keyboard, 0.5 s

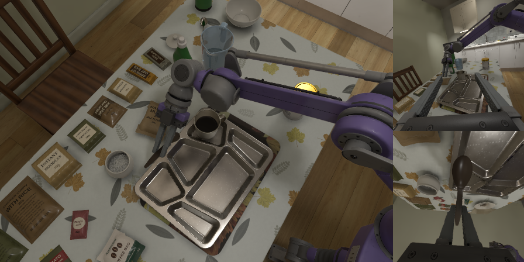R -100 748 275, -35 69 -63, 87 -2 -50, 15. L -22 619 -54, 17 7 98, 98 11 -17, 80. Camera 904, 1 91 41, 100 -1 0

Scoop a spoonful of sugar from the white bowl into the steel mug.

R> a80 r3 s7 k5 e19 j4 x15
